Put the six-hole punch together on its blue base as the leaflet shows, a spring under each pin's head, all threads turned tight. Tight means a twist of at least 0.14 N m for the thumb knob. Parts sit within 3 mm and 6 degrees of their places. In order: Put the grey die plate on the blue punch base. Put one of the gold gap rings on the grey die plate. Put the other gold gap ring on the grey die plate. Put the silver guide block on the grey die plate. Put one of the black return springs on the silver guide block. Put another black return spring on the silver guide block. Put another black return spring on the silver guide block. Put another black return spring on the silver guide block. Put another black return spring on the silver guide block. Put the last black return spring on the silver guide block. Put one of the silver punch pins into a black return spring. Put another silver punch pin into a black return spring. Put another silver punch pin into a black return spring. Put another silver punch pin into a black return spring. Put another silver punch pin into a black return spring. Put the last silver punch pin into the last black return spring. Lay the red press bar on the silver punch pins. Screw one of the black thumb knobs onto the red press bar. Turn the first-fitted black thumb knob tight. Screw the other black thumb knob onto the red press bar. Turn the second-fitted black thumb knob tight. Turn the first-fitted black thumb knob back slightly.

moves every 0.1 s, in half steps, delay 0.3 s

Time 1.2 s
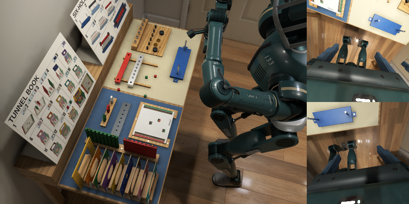C557 R585761536500600500516500599110e646693579 L565748468500600501517499599110e558705394

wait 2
R493500502499500504500
R484498505500498510500
R474498511499496514500e510504503
R464496515499496522500e515506503
R453492520499494529500e520512507
R442486524501492536500e521516508
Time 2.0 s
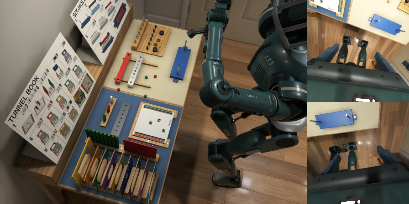C557 R583760537495600500515501599110e646694580 L565748468500600501517499599110e558705394

R434480529502490541500e523520509
R427474531504488545500e526522512
R423464533505484551500e528526513
R422454535508482556500e529532514
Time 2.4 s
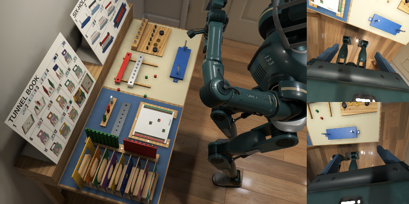C557 R573758541474596499509503599110e650696581 L565748468500600501517499599110e558705394

R422442535513478559500e529536514
R423432533518476563500e527540515
R430422528523474567500e524546515
R439414519526470569500e521550515
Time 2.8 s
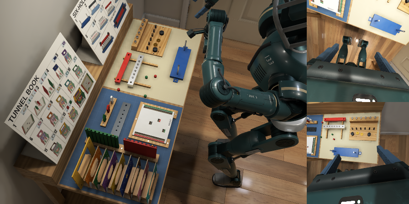C557 R557750548440580498496500600110e655701583 L565748468500600501517499599110e558705394

R450408508532466571500e517554515
R464406495538464570500e512556514
R477408481542462571500e505558514
R490414463547460572500e498558513
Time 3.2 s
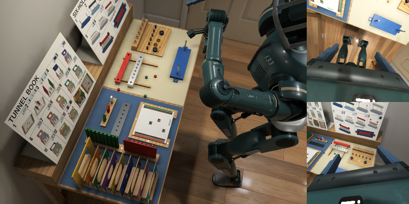C557 R541731553408539491479473594110e661713587 L565747468500600501517499599110e558705394

R506422442551458572500
R523436425554456572500
R536452410558454573500
R549474397561452572500
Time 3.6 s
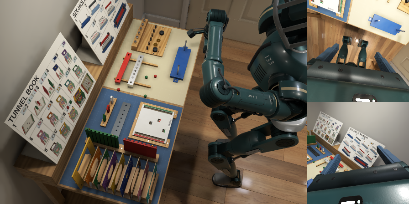C557 R539715547404501472477438575110e662721589 L565748468500600501517499599110e558705394

R560498388564452572500e461552506 Le500502500
R570522388566450569500e458540504
R578542388569446568500e452532502
R578568398570446564500e448530499
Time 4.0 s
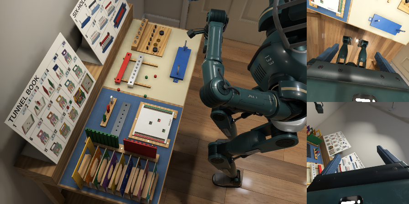C557 R547707527427476436500407536110e657733591 L565748468500600501517499599110e558705394

R572584416568446560500e447522498
R564598437568448555500e444508496
R554606458569450551500e445502494
R541610478570452547500e448498494
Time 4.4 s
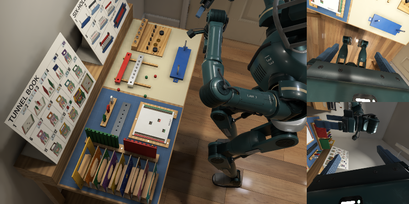C557 R563717505467489406541409496110e647740591 L565748468500600501517499599110e558705394

R526608502572456541500e450490493
R512602521571460535500e453484493
R500592537569464531500e454482491
R490582550567468527500e456478490
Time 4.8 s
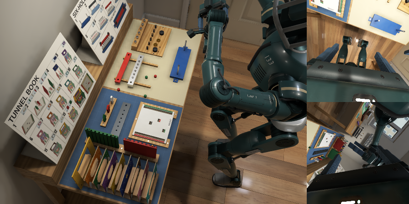C557 R573740498499532405575438478110e636741590 L565747468500600501517499599110e558705394

R483566560565474523500e463476490
R479550566562478521500e466476492
R476538567557482517500e471472489
R476526567552484514500e476470489
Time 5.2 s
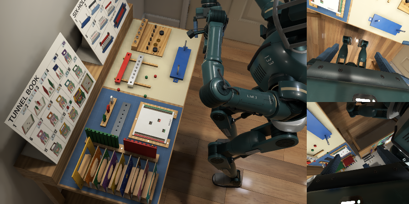C557 R572760509509578438593471476110e625737588 L565748468500600501517499599110e558706394

R475514564549488511500
R479506559543492509500
R483500550537494507500
R485496541531494505500e488478493
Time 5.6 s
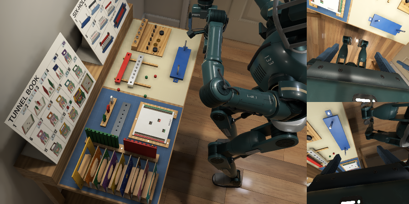C557 R568765521505595469597488480110e621732586 L565748468500600501517499599110e558706394

R486494532524496505500
R492496524518498503500
R497498515
R498498506504500501500
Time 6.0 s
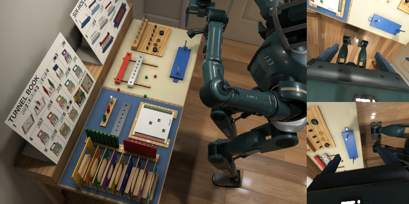C557 R564765531501600494599498483110e617728585 L565747468500600501517499599110e558706394

hold
hold
B501501500
B505505498
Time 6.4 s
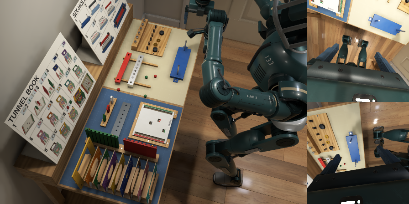C557 R563764534500600500599500483110e617727584 L565748468500600501517499599110e558706394

B511511496
B518518494
B524524493
B529529492
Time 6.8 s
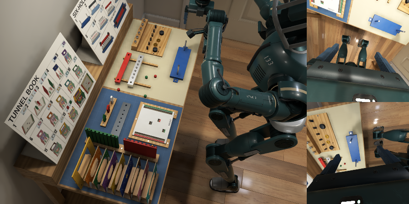C557 R562764534500600500599500483110e616727584 L564747467500600501517499599110e557706393

B532532490
B535534489
B537535488
B537536489
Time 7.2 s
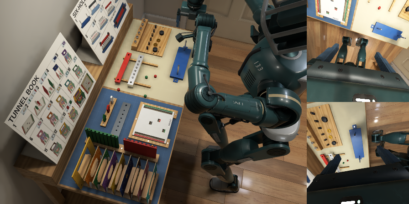C557 R550764526500600500598500480110e605727574 L550748459500600501520499598110e541706386

B535535489
B533533490
B530529491
B525525492
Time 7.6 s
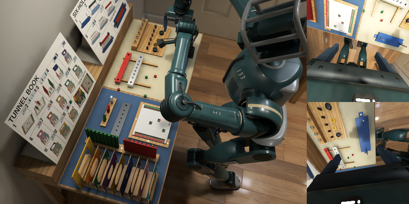C557 R536764518500600500597500478110e595727566 L534748452500600501522499597110e526706379

B520520493
B514514495
B507507498
R502500501
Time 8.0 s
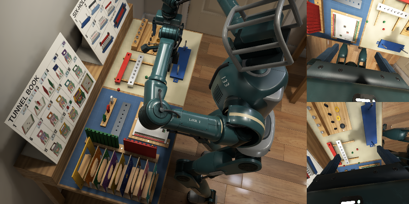C557 R524764511500600500597500475110e583727557 L520748445500600501525499597110e509706372

hold
hold
hold
hold
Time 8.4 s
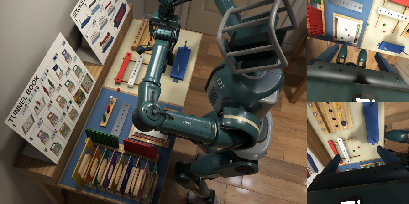C557 R521764510500600500597500474110e579727555 L517748444500600501526499597110e504706370

R492504484500500500460 L495500484
R482510467500500500460 L488500466
R467520443500500500460 L478500442
R457526426500500500460 L473500425
R451528412500500500462 L468500412
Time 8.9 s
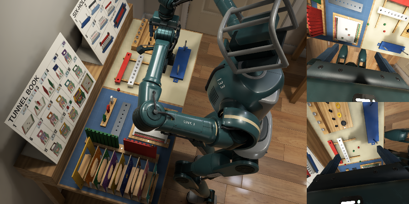C557 R521765509500600500597500474109e578727554 L517748443500600501526499597110e504706369

R449528408 L466500405
R447530406 L465500402e524518406
R447532406 L467500403e529518410
R447530406 L465498402498500499500e533522415
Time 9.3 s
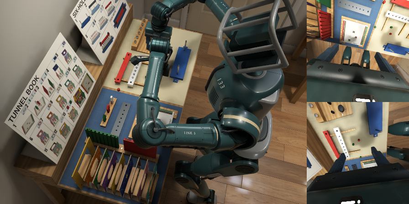C557 R513769494500600500597500475073e564727548 L511748428500600501526499597110e504709355

R447530406 L465500402e538522418
R447530406500500500500 L465502402e548510421
R447530406 L465500402e552510426
R447532406 L465498402e549520434
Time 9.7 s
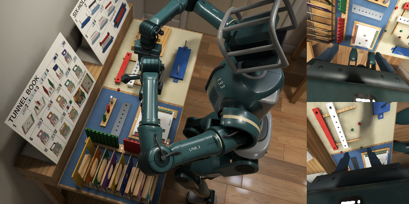C557 R502776475500600500597500475053e547729534 L504747408500600501526499597110e510714335

R447532406 L465500402e544526443
R447530406 L465500402e544524450
R446532408499500502500 L467500403e541524458
R448540412 L469500410e538518466
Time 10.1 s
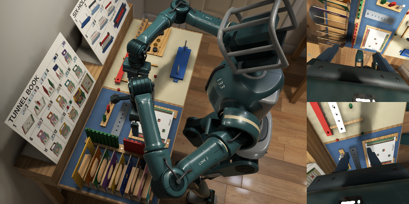C557 R491782455501600501597500475053e535731515 L497748387500600501526499597110e520717320

R454548421 L471500421
R469566447499500502500 L480500440498500499500
R483578475 L487500461
R492568494 L493500482
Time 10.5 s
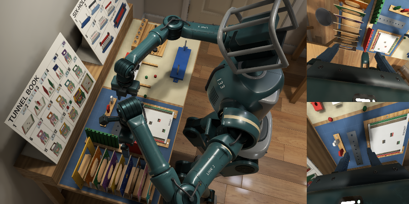C557 R480789435501600501597500475053e528734493 L489748367500600501526499597110e529722310

R497544500
R500522500
hold
R499500502
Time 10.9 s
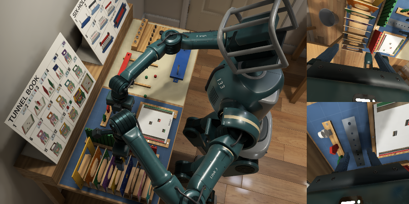C557 R476803428500600500597500475053e527742482 L486748358501600501526499597110e532724308

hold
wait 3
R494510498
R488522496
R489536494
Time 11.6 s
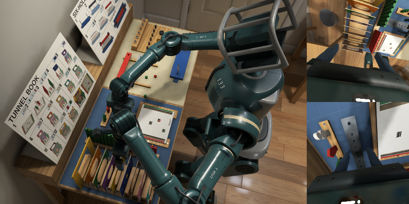C557 R475806428500600500597500475053e527743482 L486748358500600501526499597110e532724308

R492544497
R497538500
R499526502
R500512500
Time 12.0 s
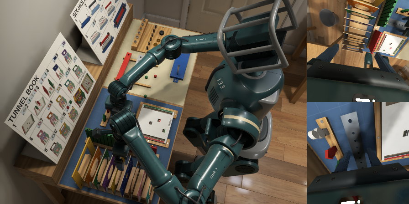C557 R473813427500600500597500475053e528747478 L486748358500600501526499597110e532724308

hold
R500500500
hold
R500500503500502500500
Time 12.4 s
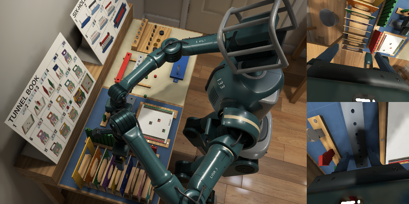C557 R473816427500600500597500475053e528749477 L486748358500600501526499597110e532724308

R504498508500504500500
R510496517500506500500
R513496527500506500500
R515496531500506500500
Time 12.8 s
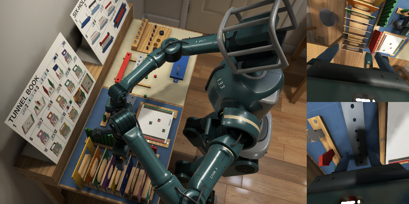C557 R473816428500600500597500474053e528749478 L486748358500600501526499597110e532724308

R512500524
R509506514
hold
R502504501
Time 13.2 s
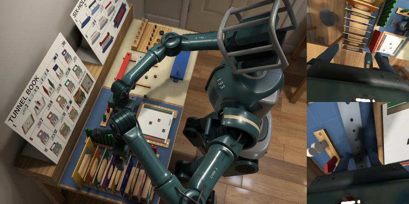C557 R476815433500600500595500470053e528748485 L486748358500600501526499597110e532724308

hold
hold
R500500500500500500460
R500500500500500500460
R499500502500500500460
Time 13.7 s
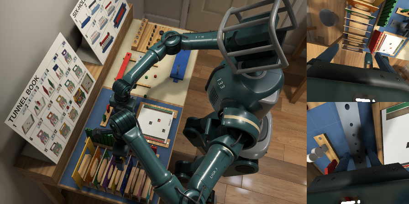C557 R477816434500600500595500470053e528748488 L486748358500600501526499597110e532724308

R499500502500500500460
R499500502500500500490
R498500499500500500490
R498496499500500500490
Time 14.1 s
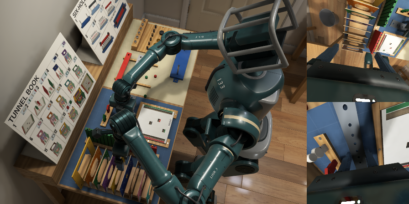C557 R477816434500600500595500470039e528748488 L486748358500600501526499597110e532724308

R500482500
R500460500
R500430500
R503408500
R510398510
R521406525
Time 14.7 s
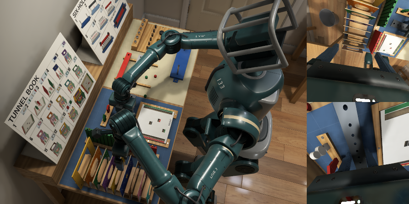C557 R477811434500600500595500470040e528745489 L486748358500600501526499597110e532724308

R541436552501498498500
R558468573
R566488586500498500500
R569492588
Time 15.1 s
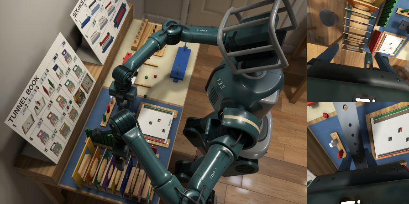C557 R479794436499600500595501470040e528737494 L486748358500600501526499597110e532724308

R569494588501498498500
R570494587
R567494587501498498500
R567494587
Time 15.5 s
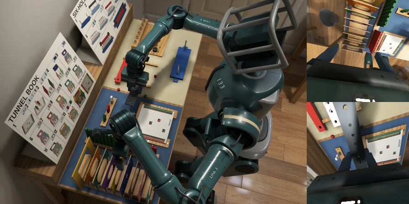C557 R492789453499600500596501471040e535734516 L486748358500600501526499597110e532724308

R569494588501498498500e577490581
R569494588
R570492587501498498500
R570494587
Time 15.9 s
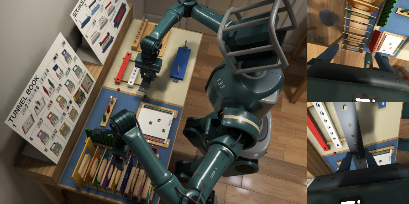C557 R506788471499600500596501472040e547734534 L486748358500600501526499597110e532724308

R569494588500498500500
R567496587500498500500
R562500581
R553508569501498498500
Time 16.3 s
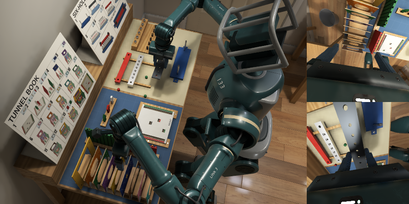C557 R521787489500600500596500473040e566733549 L486748358500600501526499597110e532724308

R536518546
R518524523
R505518506 L498500499
hold
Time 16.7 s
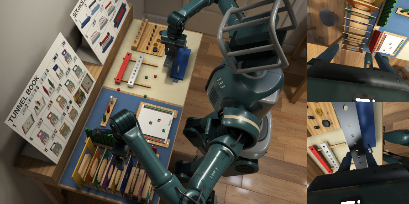C557 R533787506499600500597500475040e588734558 L486748358500600501526499597110e532724308

hold
hold
hold
hold
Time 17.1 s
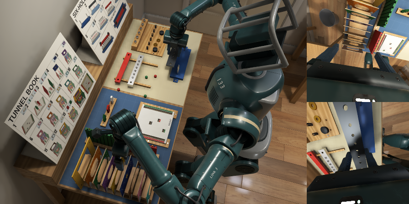C557 R536791509500600500597500475040e593736559 L486748358500600501526499597110e532724308

hold
R508498506
R519498511
R531500518
R538500523
R541500525501500498500
R541504525
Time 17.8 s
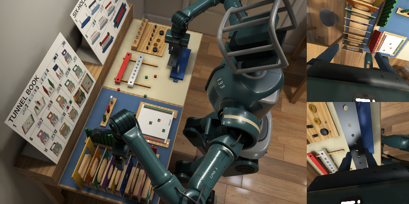C557 R538791510500600500597500475040e595736559 L486748358500600501526499597110e532724308

R530514517
R516524509
R503524502
R502518501
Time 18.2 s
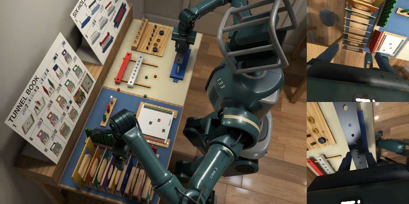C557 R547792515500600500597500475040e606736560 L486748358500600501526499597110e532724308

R500510500500500500490
R501504498497500500490
R500502497497500500490
hold
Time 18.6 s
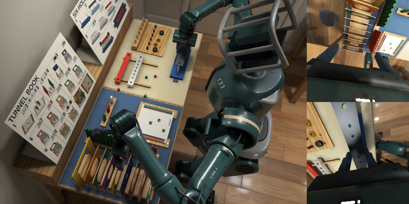C557 R548796516501600501597500475039e608736559 L486748358500600501526499597110e532724308

R500500500
hold
hold
R501500498
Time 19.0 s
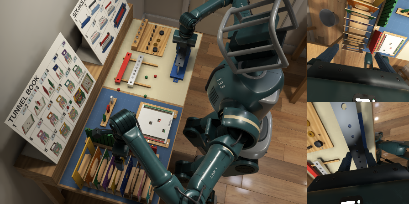C557 R548797516501600501597499475040e608736559 L486748358500600501526499597110e532724308

R502500494
hold
hold
R499498502
R498498506
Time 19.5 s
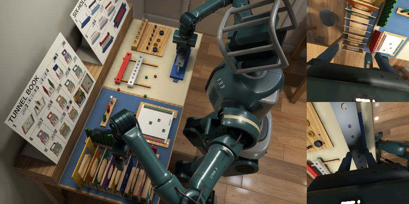C557 R548797515501600500597499475040e608736559 L486748358500600501526499597110e532724308

R497498508
R495500506
R499500502
hold
